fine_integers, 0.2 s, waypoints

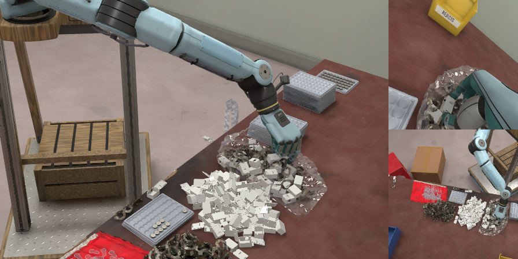R 600 622 32, -1 0 -100, 79 62 0, 14, tips 15 26 124, 15 65 125, 6 45 63, -10 43 56, -22 42 51. Camera 1724 239 901, -82 10 -56, 11 99 1
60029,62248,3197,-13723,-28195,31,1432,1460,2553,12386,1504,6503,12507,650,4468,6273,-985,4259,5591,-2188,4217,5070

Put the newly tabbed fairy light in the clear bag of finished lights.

59945,62194,3149,-13717,-28198,30,1294,1460,2453,12386,1504,6603,12507,649,4474,6272,-997,4284,5587,-2153,4217,5059
